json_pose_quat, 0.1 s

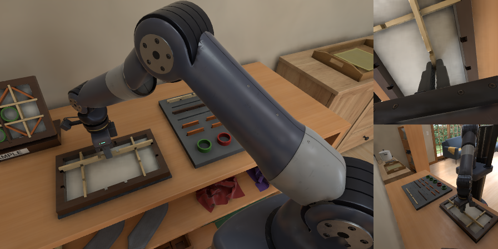R 529 349 50, 0 0 -100, 100 0 0, 6. Base. Camera 6 302 605, 67 -30 -68, -41 -91 0
{"arm": {"position": [0.529, 0.349, 0.050], "rotation": [0.000, 0.708, 0.706, 0.000], "gripper": 0.006}, "base": [0.000, 0.000, 0.000]}

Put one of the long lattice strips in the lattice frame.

{"arm": {"position": [0.529, 0.350, 0.045], "gripper": 0.000}}
